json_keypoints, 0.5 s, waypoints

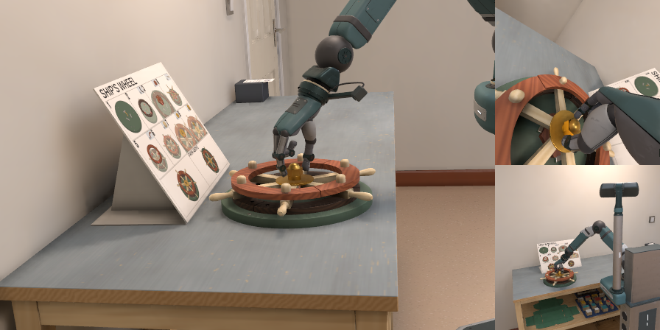R 538 406 74, 5 -6 -100, 70 71 0, 23, tips 15 19 124, 15 72 125, 6 43 74. Base. Camera 341 1669 417, 22 -94 -25, -98 -21 -7
{"arm": {"points": [531.3, 412.7, 193.2, 522.3, 390.6, 73.6, 552.8, 421.4, 73.5], "thumb": [15.1, 19.5, 124.4], "index": [15.3, 72.3, 125.3], "middle": [5.9, 43.3, 73.8]}, "base": [0.0, 0.0, 0.000]}

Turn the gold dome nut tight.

{"arm": {"points": [530.7, 413.1, 193.1, 524.1, 392.8, 73.6, 550.2, 419.3, 73.4], "thumb": [15.1, 25.2, 124.4], "index": [15.5, 69.4, 125.2], "middle": [5.5, 43.4, 74.0]}}
